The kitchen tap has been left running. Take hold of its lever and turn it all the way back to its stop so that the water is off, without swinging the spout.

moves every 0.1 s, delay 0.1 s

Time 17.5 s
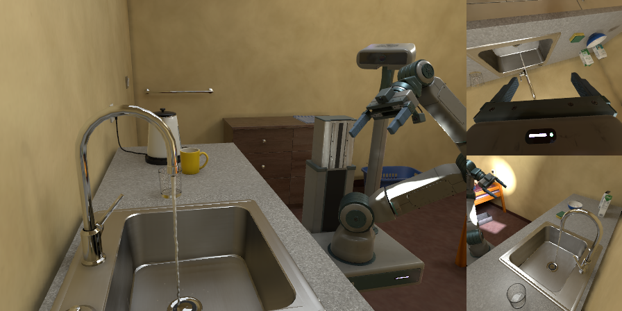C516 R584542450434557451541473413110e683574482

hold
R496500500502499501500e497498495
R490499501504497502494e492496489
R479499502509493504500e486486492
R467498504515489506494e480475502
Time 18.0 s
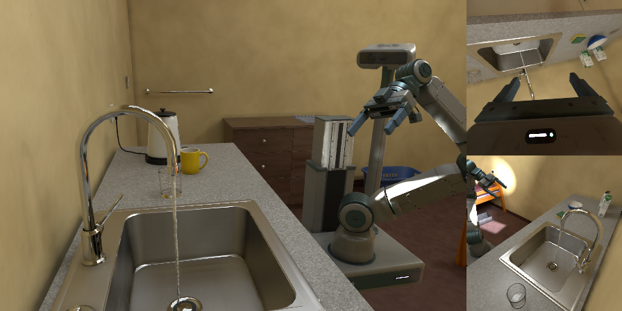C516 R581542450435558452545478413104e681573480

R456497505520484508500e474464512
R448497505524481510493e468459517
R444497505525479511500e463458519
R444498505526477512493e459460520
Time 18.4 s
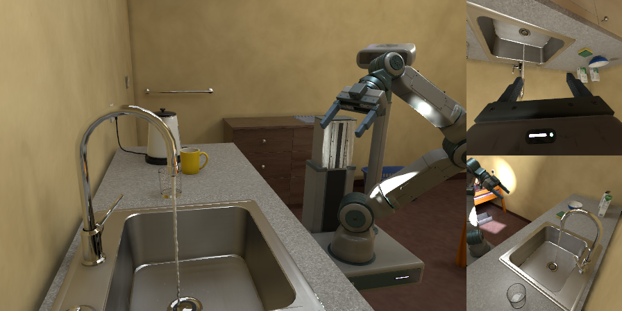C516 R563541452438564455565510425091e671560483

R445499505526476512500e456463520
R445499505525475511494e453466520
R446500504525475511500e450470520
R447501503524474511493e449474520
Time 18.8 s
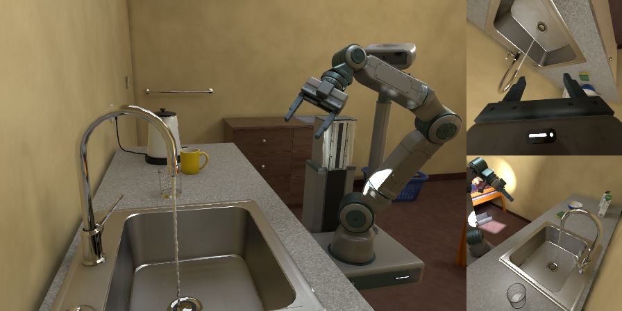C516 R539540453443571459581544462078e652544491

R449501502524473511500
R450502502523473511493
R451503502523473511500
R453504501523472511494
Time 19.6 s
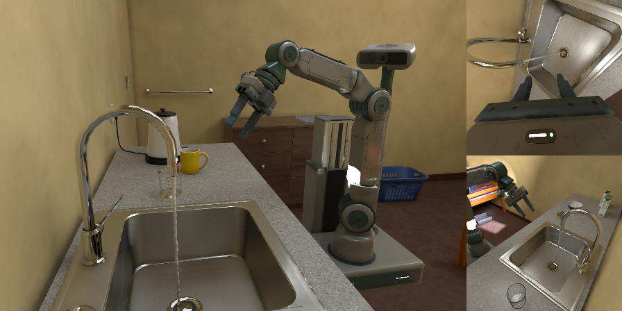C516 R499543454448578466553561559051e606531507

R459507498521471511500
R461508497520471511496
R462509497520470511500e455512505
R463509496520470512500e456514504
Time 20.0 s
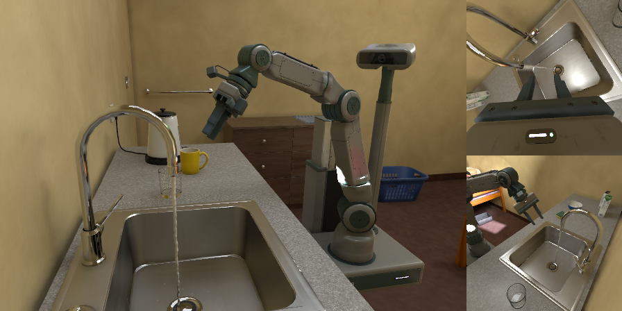C516 R482547453450580468512543589040e585534510

R464510496520470512500
R466511495519470512500
R468512494519470512500
R469512494519470512500
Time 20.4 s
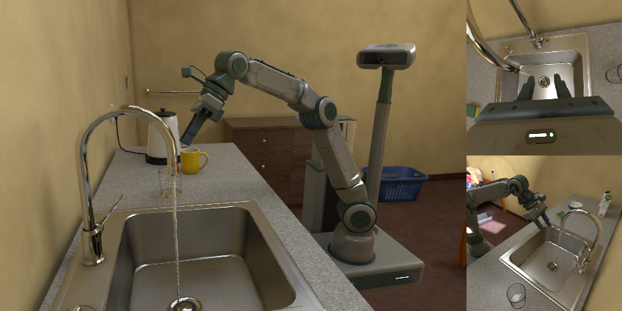C516 R467551451449580469466514593040e568540510

R470513493520470512500
R471514492519471512500
R473515491519471513500
R474515491519470513500
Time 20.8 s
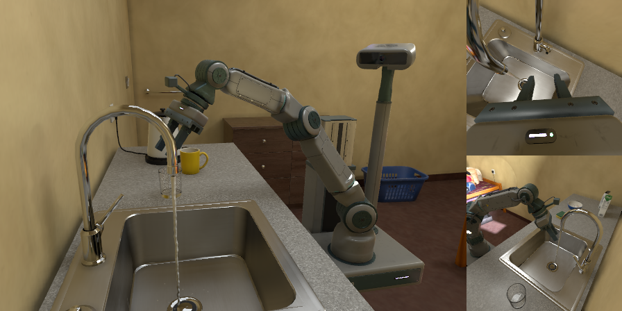C516 R454557448448580470431482570040e555548506

R475515491519470513500
R476517490519471514500
R479517490519472514500
R481517490518473513500
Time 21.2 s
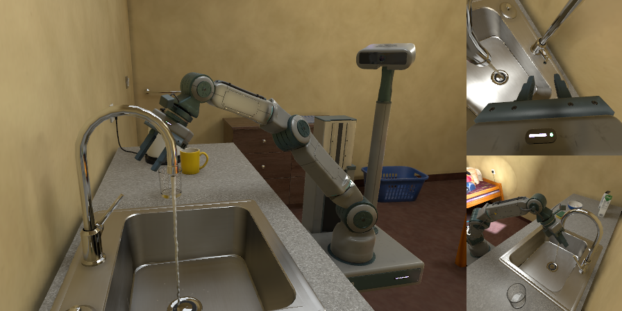C516 R444564444445578469417452527040e546555503

R484515491516477512500
R487513493513482510500
R492508495509487507500
R495506497506492504500
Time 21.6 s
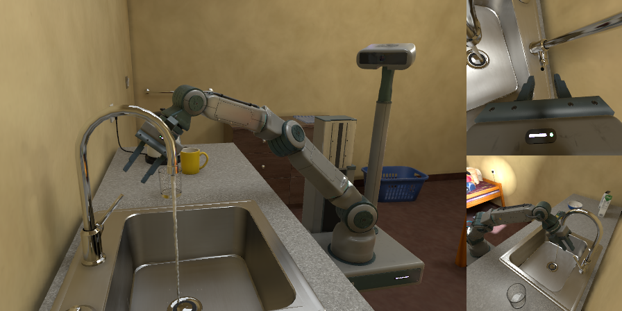C516 R438570441442575468423437490040e542559501

R498502499503496503500
hold
R500500500
hold
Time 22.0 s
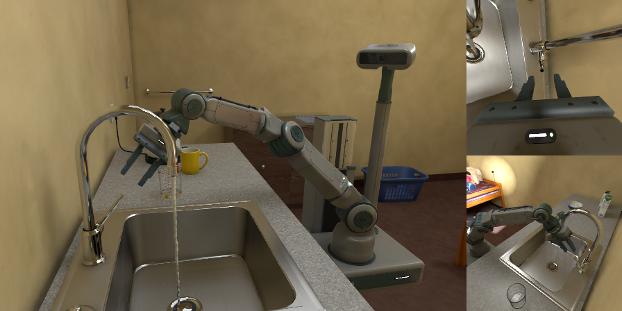C516 R437571440442575468426435483040e542559501

hold
R497504499500499500500
R494510497500497500500
R489517494500496500500e487514499
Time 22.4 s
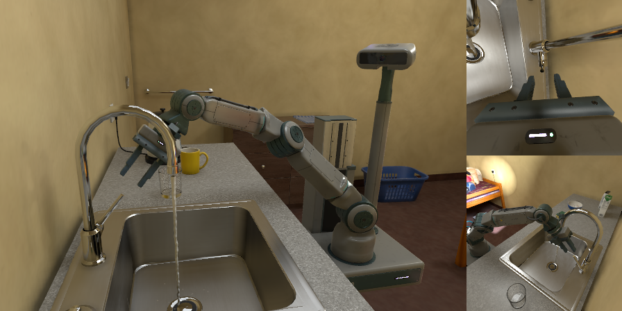C516 R436572440442575468426435483040e541559501

R485523492500495500500e484518497
R483524491501495500500
R486520491501496500490
R491514492
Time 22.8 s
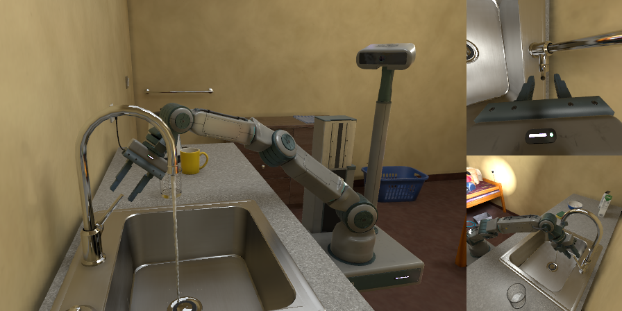C516 R430581437444575465427435477040e536566499

R494508496500499500500
R497503498
R499501499500499501500
hold
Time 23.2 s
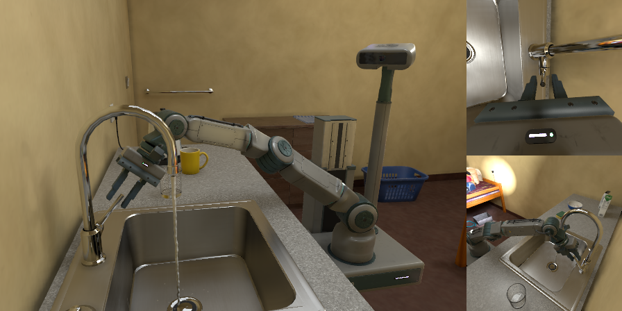C516 R428584435445575464428435476030e533571496

R501499501500500500470
R501499500
hold
hold
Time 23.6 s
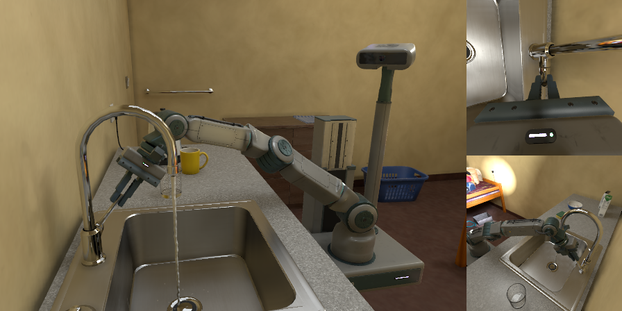C516 R428584435445575464428436476011e533570496

hold
hold
R499499499497503500500
R499498499494507498500
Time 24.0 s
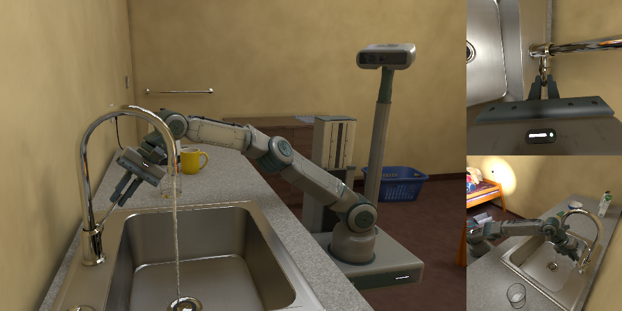C516 R428584435445576464427436476012e533571496

R498498499490511497500
R497497499488513495500
R497496499487515495500
R496496498487515495500
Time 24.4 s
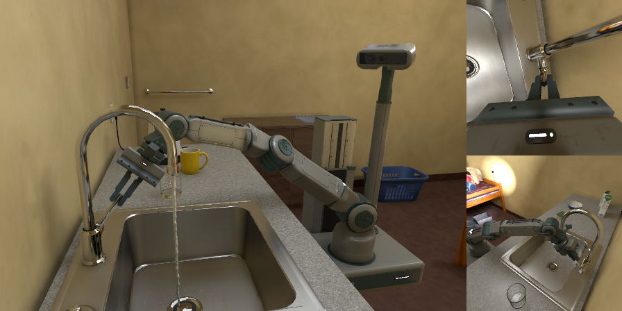C516 R428584435445574463421439496012e533570497

R496496498486515495500
R495495498486515495500
R495495498486515496500
R494495498486515496500
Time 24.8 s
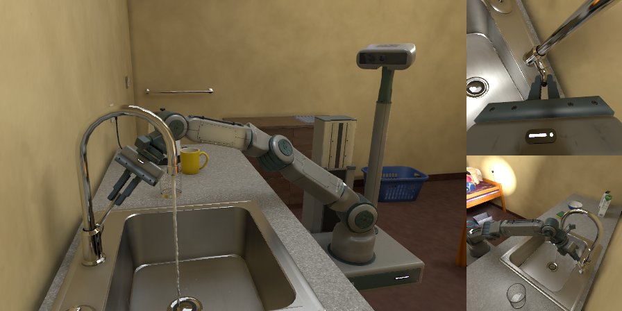C516 R427583434444573461417448523012e533570497

R493494498485515496500
R492494498485514496500
R491493498484514497500
R489493497484514498500
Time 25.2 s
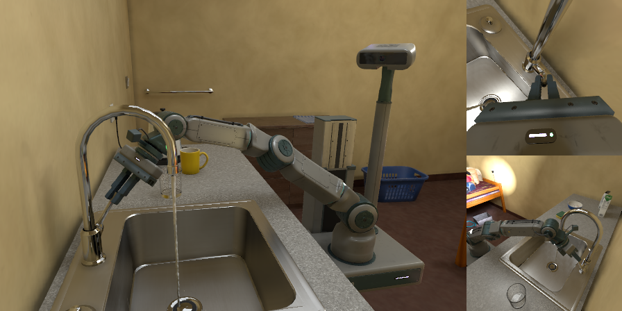C516 R426582434442570458420463548012e533570497

R487492497484514499500
R485492496483513500500
R481491495482511501500
R478491494482510502500
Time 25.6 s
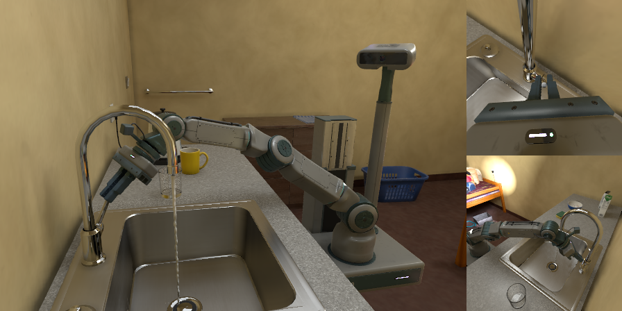C516 R422580433439564453429481567012e533570497

R476492494482509503500
R475494494483508505500
R476496495485506505500
R479499496487504504500
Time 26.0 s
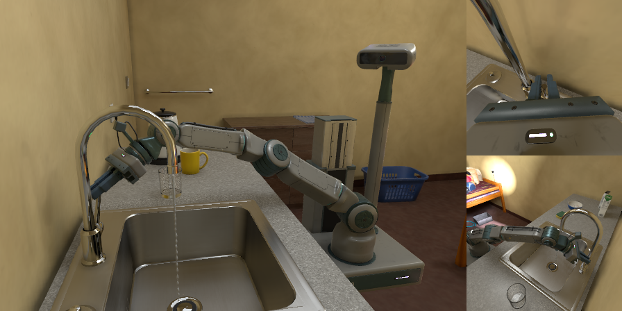C516 R414577430433550445436499577012e530574498

R484501497491502503500
R488502498495501502500
hold
hold
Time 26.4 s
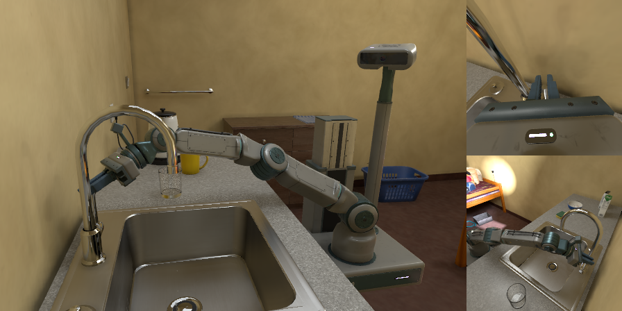C516 R411576429431542441438506578012e528577498

hold
hold
R494502499
R496502500500501501529
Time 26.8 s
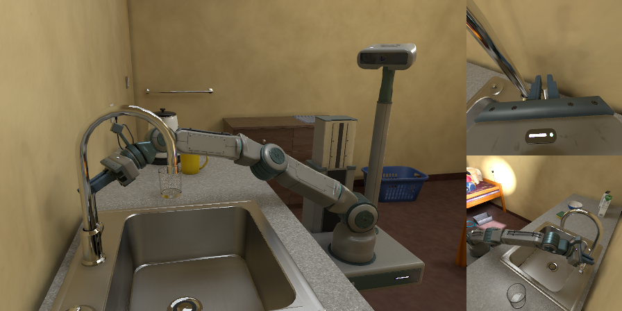C516 R411576429430542442438506578012e528577498

R497502500
hold
R500500499
R501499501500500500505
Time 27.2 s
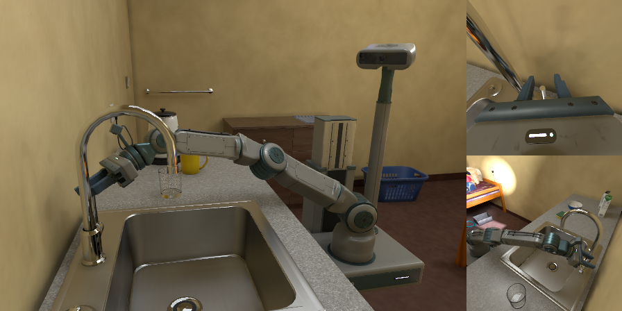C516 R410577430430541442439506579041e528577499

R507497505501500499500
R515494511502499497510e508484519
R526490520505499493500e513477522
R531491529509500488508e516476517
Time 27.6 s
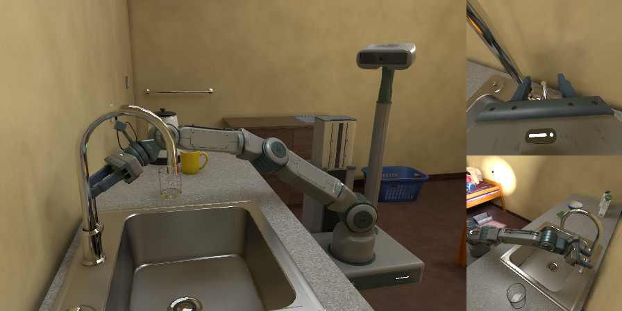C516 R414575432431544442438506578056e530573502

R535490532512500486500e517477511
R535493534512500485509e515481508
R537494536512500486500e517481511
R539494538511500487506
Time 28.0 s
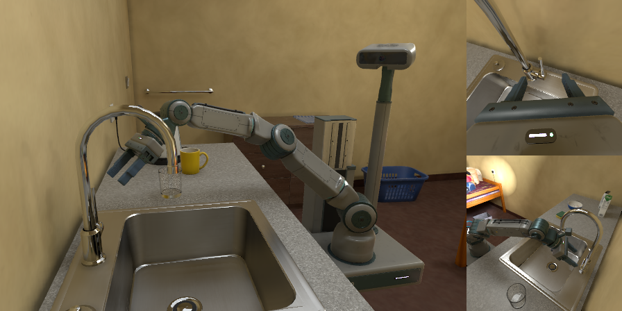C516 R428572446442565451439506579073e537563509

R537494536508500490500
R531496531505500493500
R522498522
R513498513501500498500
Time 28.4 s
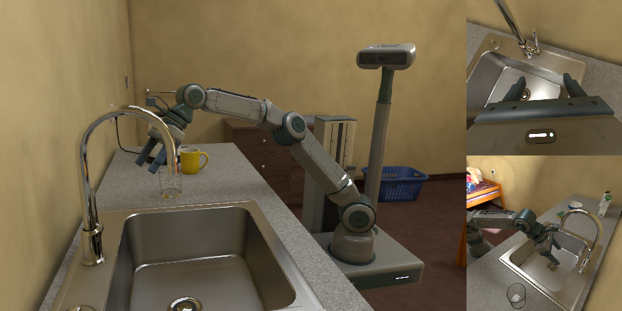C516 R442569459450576458440505580079e546554517

R505500506
hold
hold
R500500500
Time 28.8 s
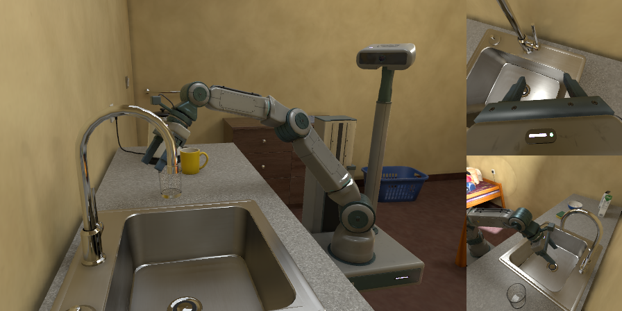C516 R444569462451577459440505580079e550552520

hold
hold
hold
hold
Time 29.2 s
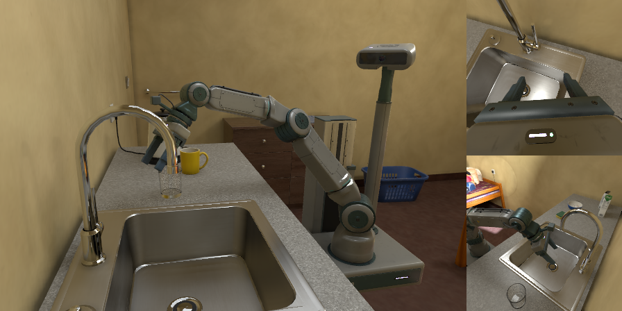C516 R444569462451577459440505580079e550552520

hold
hold
hold
hold
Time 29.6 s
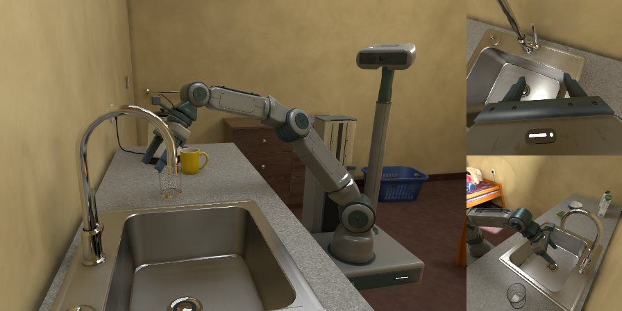C516 R444569462451577459440505580079e550552520

hold
hold
hold
hold
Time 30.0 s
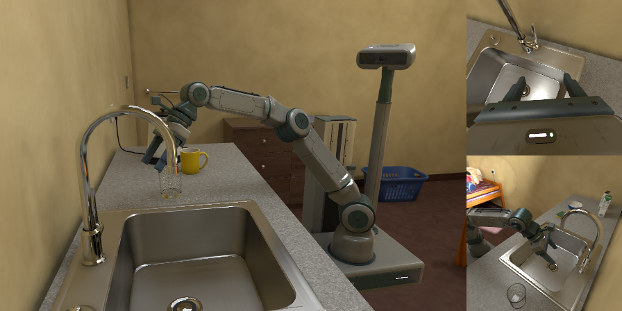C516 R444569462451577459440505580079e550552520

done
